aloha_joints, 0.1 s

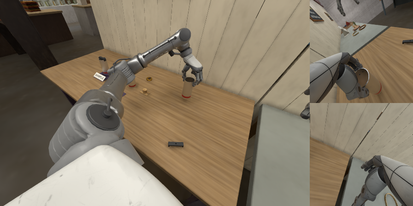R joints 106 50 -67 105 -101 94 -100, 558 -40 332, 0 0 -100, 100 -8 0, 104, tips 9 -10 133, 25 112 135, 7 113 135, -11 113 131. L joints 47 62 -20 94 103 -90 -43, 635 353 158, 0 0 -100, -19 98 1, 49, tips 13 -15 134, 25 -80 135, 6 -79 135, -11 -45 61. Torso joints 641. Base. Camera 111 63 543, 47 54 -70, 75 -66 0
[0.823, 1.088, -0.355, 1.642, 1.796, -1.574, -0.751, 0.47, 0.013, -0.015, 0.134, 0.025, -0.080, 0.135, 0.006, -0.079, 0.135, -0.011, -0.045, 0.061, 1.844, 0.881, -1.161, 1.826, -1.767, 1.648, -1.741, 1.00, 0.009, -0.010, 0.133, 0.025, 0.112, 0.135, 0.007, 0.113, 0.135, -0.011, 0.113, 0.131, 0.641, 0.000, 0.000, 0.000]

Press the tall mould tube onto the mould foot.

[0.795, 1.186, -0.303, 1.698, 1.852, -1.564, -0.676, 0.32, 0.015, -0.052, 0.124, 0.023, -0.060, 0.130, 0.006, -0.059, 0.128, -0.011, -0.046, 0.060, 1.842, 0.880, -1.163, 1.830, -1.770, 1.647, -1.737, 1.00, 0.009, -0.010, 0.133, 0.025, 0.112, 0.135, 0.007, 0.113, 0.135, -0.011, 0.113, 0.131, 0.644, 0.000, 0.000, 0.000]
